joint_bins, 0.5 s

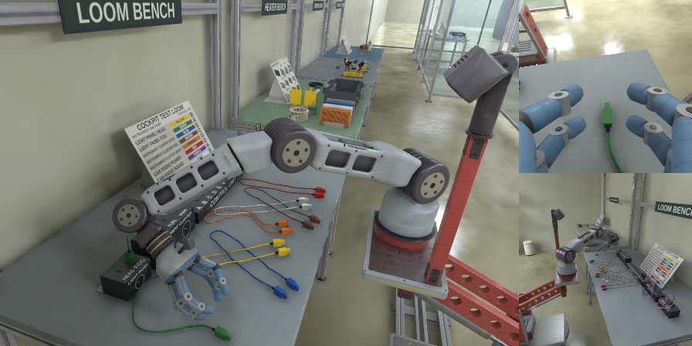R joints -38 67 50 38 103 -48, 680 498 90, -80 14 -58, 17 99 0, 42, tips 18 -29 147, 18 29 147, -18 29 147, -18 -29 147. Torso joints 415. Base. Camera 420 1015 679, 28 -86 -44, -94 -33 4

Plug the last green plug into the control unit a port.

127 130 129 129 127 128 84 128 128 128 128 128 128 128 128 128 128 128 128 128 128 128 128
